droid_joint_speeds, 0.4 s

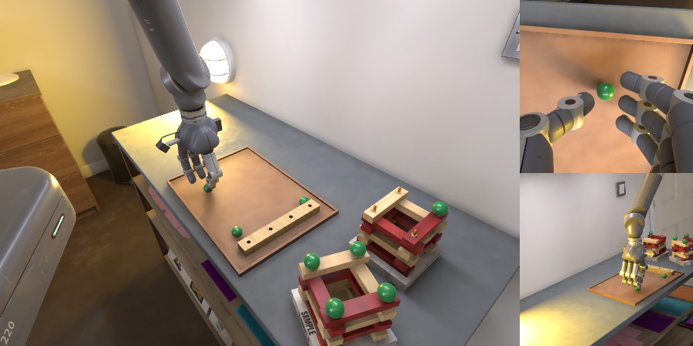R joints -50 48 11 106 -22 30 -53, 321 458 57, -2 3 -100, -43 90 4, 28, tips 0 -27 176, 30 24 178, 0 25 178, -30 24 178. Torso joints 847. Base. Camera 366 -195 531, 12 79 -60, 98 -20 -6

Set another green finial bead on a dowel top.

[-0.06, 0.12, -0.08, -0.04, 0.09, -0.11, -0.02, 0.82, 0.000, 0.000, 0.000, 0.000, 0.000, 0.000, 0.000, 0.000, 0.000, 0.000, 0.000, 0.000, 0.000, 0.000, 0.000, 0.000]
